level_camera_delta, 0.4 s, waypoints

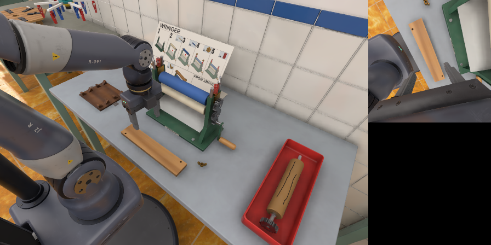R -113 441 429, 0 100 0, 70 0 71, 74. Camera 607, 1 73 69, 100 -2 0

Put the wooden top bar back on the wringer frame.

R499612500500489500500
